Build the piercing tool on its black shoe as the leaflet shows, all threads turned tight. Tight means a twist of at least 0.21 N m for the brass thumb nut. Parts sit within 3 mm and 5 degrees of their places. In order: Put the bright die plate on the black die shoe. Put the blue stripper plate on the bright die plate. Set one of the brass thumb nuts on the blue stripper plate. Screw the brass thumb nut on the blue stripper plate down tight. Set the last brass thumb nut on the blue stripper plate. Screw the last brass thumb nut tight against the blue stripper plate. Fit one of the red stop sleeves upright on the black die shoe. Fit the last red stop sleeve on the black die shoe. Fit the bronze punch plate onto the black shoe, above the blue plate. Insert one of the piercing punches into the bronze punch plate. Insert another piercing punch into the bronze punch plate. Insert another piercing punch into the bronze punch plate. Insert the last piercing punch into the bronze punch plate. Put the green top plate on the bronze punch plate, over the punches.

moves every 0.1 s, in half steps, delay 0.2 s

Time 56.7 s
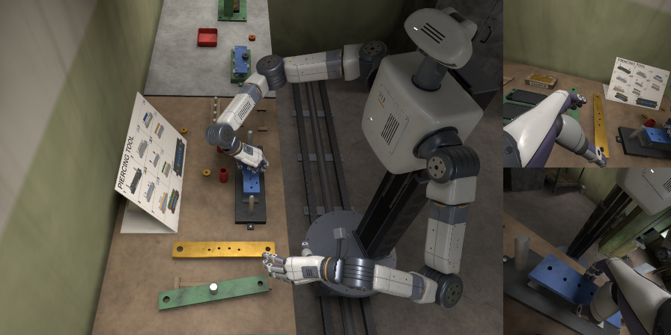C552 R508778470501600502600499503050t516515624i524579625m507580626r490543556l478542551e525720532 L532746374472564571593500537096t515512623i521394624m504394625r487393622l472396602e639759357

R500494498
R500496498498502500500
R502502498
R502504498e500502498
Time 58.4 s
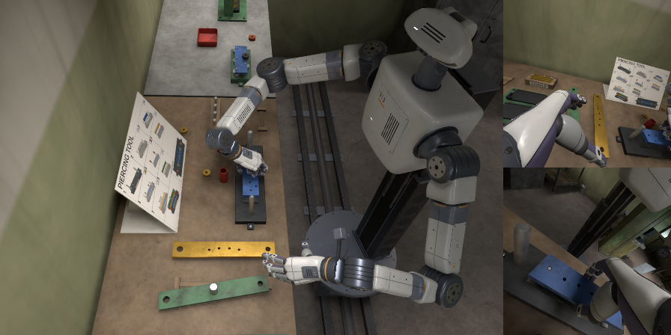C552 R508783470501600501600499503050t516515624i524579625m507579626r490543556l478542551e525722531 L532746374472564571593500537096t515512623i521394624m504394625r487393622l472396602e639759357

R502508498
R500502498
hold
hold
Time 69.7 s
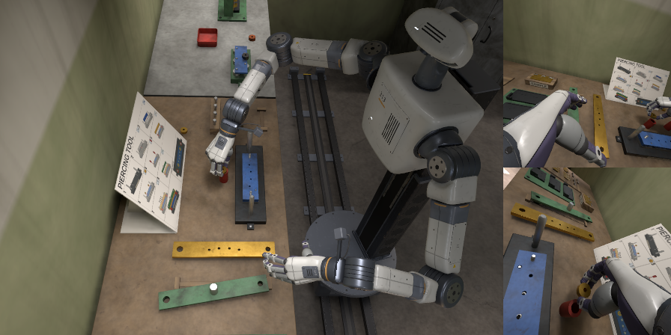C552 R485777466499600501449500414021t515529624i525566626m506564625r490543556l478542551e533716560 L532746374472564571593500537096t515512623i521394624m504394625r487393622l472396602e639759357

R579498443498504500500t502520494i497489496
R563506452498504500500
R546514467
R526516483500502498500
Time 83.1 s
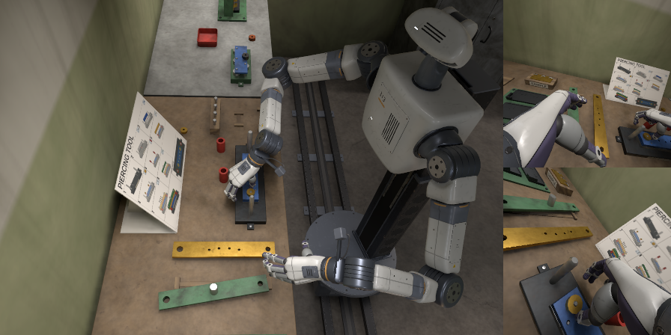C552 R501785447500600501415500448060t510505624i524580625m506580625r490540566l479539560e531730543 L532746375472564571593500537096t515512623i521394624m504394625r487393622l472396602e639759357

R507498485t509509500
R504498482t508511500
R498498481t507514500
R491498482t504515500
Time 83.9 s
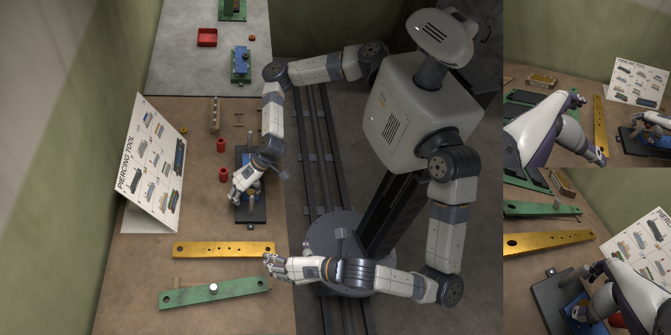C552 R504785443501600500415501448054t524511625i524580625m506580625r490540566l479539560e531732539 L532746374472564571593500537096t515512623i521394624m504394625r487393622l472396602e639759357

R482500509t491504500
R483500513t489500500
R489500516t488496500
R492502519t489492500
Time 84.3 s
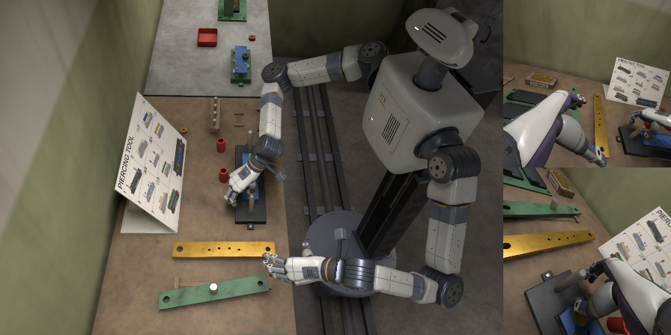C552 R501785442500600500415500448040t523525623i524580625m506580625r490540566l479539560e530731539 L532746374472564572593500537096t515512623i521394624m504394625r487393622l472396602e639759357

R498504520t490488501
R504504519t493485501
R511504517t495483501
R514504511t499482501
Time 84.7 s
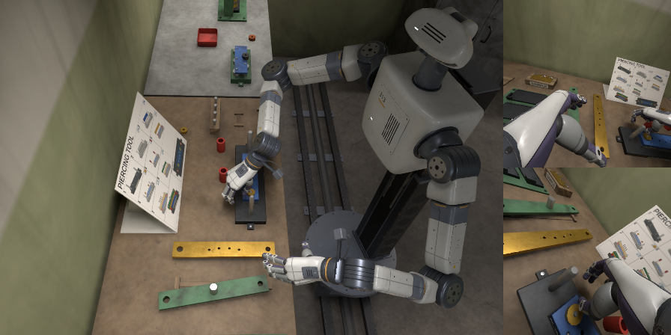C552 R499784445500600500415500448037t513528622i524580625m506580625r490540566l479539560e531731541 L532746374472564572593500537096t515512623i521394624m504394625r487393622l472396602e639759357

R517504506t502481501
R518502500t506486501
R517502495t509491501
R512500490t509498501
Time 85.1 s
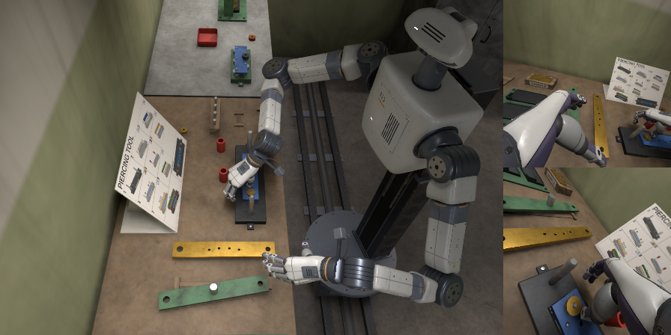C552 R501785447500600501415500448055t506510623i524580625m506580625r490540566l479539560e532731543 L532746375472564571593500537096t515512623i521394624m504394625r487393622l472396602e639759357

R506500489t507502501
R503500486t506506501
R499500485t504509501
R495500487t504512501
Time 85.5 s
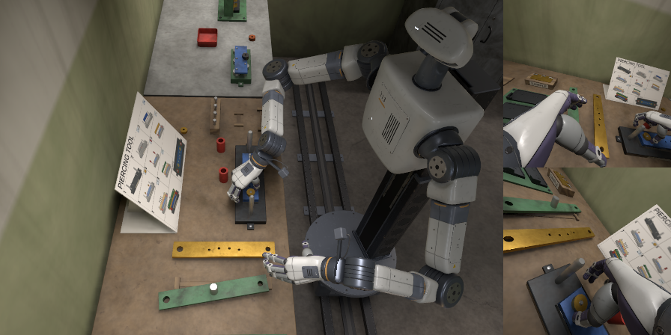C552 R504785445500600501415500448063t515502624i524580625m506580625r490540566l479539560e531732541 L532746375472564571593500537096t515512623i521394624m504394625r487393622l472396602e639759357

R490500488t504514500
R486498489t504517500
R481498492t503520500
R476498495t501523499
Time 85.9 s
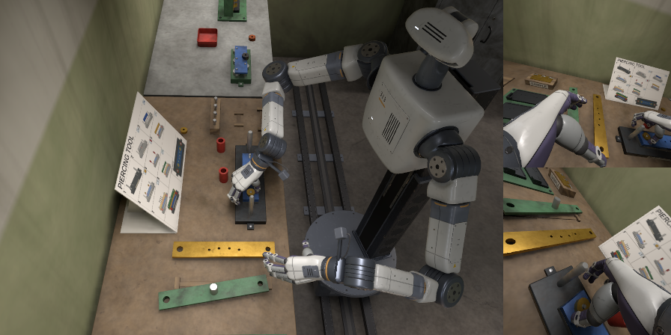C552 R504785444500600501415501448064t516501624i524580625m506580625r490540566l479539560e531732540 L532746375472564571593500537096t515512623i521394624m504394625r487393622l472396602e639759357

R475498501t498526499
R476500507t495527498
R476500516t493527498e496488511
R476498517t489529497
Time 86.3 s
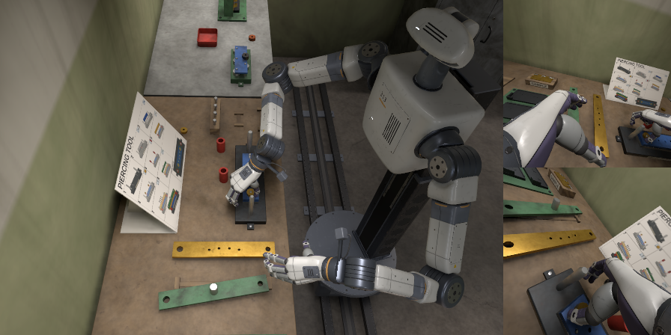C552 R503785442501600500415501448061t524504624i524580625m506580625r490540566l479539560e531732539 L532746374472564571593500537096t515512623i521394624m504394625r487393622l472396602e639759357

R478498520t487529497
R479498522t484529496
R483500525t482529496
R484500527t480528495
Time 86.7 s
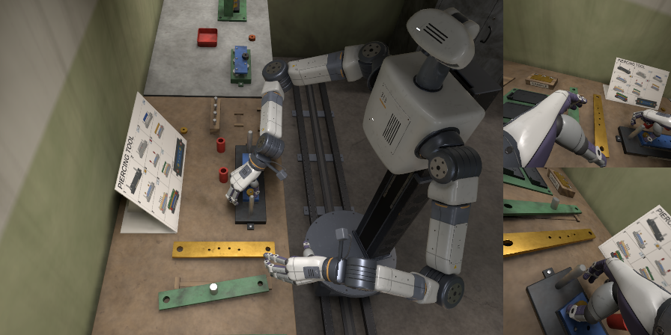C552 R503785444501600500415501448056t529508624i524580625m506580625r490540566l479539560e531731540 L533746374472564572593500537096t515512623i521394624m504394625r487393622l472396602e639759357

R486500526t478526495
R488500520t476523494
R489500512t475520494
R492498509t474517494
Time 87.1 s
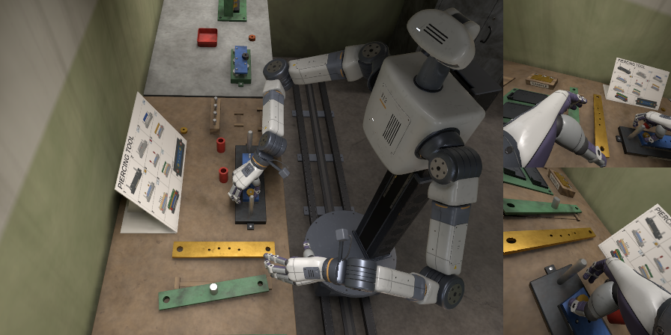C552 R505785446501600500415501448045t529519624i524580625m506580625r490540566l479539560e532732543 L533746374472564572593500537096t515512623i521394624m504394625r487393622l472396602e639759357

R498498512t475515494
R502498519t476513494
R501500525t478510495
R497502526t482508496
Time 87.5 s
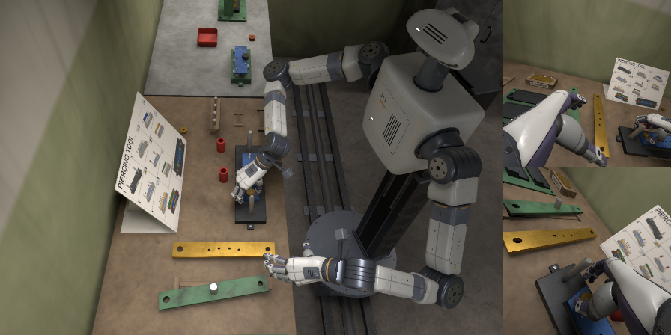C552 R508785445501600500415501448041t519523623i524580625m506580625r490540566l479539560e532733542 L532746374472564572593500537096t515512623i521394624m504394625r487393622l472396602e639759357

R494502517t491505497
Rt505493503
Rt512486505
Rt514486504
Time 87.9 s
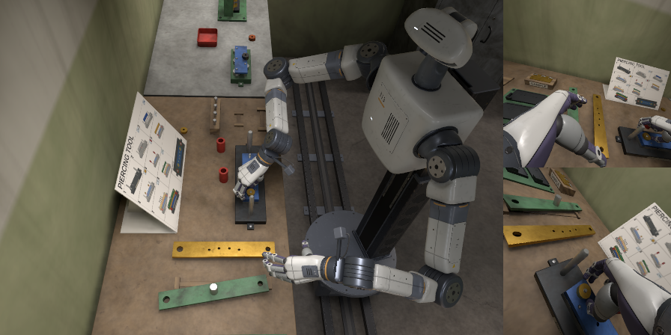C552 R508785449500600500414500448034t497531619i524580625m506580625r490540566l479539560e533732546 L531746375472564571593500537096t515512623i521394624m504394625r487393622l472396602e639759357

Rt512499502i500498500m500497500
Rt507512501i500488500m500488500
R500500500t503512500m500488500
Rt501505500i500488500m500494500
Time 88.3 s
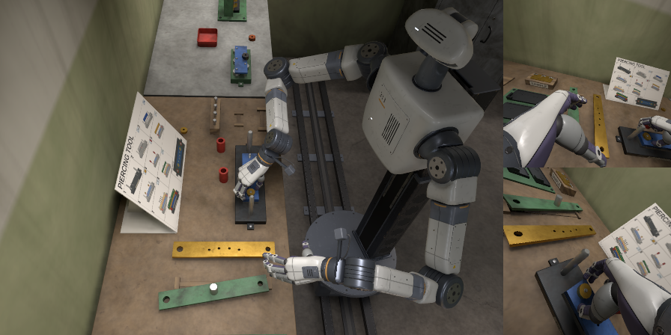C552 R509785449500600500415500448044t513519624i524578625m506578625r490540566l479539560e533732546 L532746374472564571593500537096t515512623i521394624m504394625r487393622l472396602e639759357

Rt501503499
Rt503519494i499493498m499493497r500501498l500501499
Rt505535486i498486495m499485493r500500497l501500497
Rt505539483i497484494m499483493
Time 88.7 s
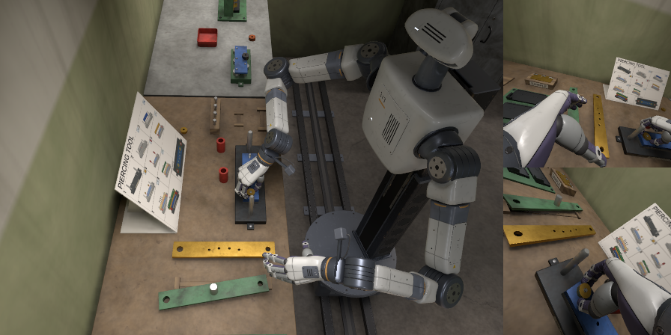C552 R509785449500600501415500448027t514526624i524567626m506570626r490540566l479539560e533732546 L532746374472564571593500537096t515512623i521394624m504394625r487393622l472396602e639759357

Rt506540481i497481493m500486494r500500497l501501497
Rt507539480i497480492r500500497l501501497
hold
Rr500500497l500500498
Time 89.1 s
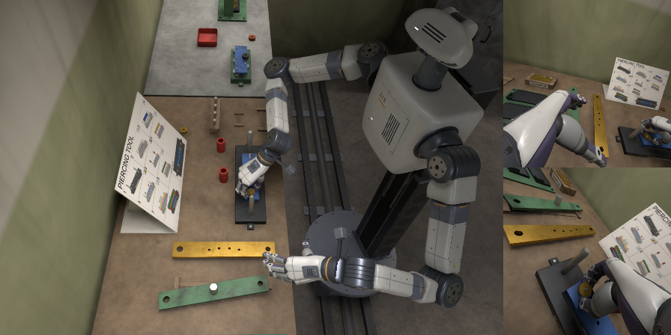C552 R509785449500600500415500448020t513530623i523566625m505564623r490540563l479539556e533733546 L532746375472564571593500537096t515512623i521394624m504394625r487393622l472396602e639759357

Rl500500498
hold
R496500497500526500500i497479492r500501498l500501498
R496500497500562500500e500524451
R496498497500560500500
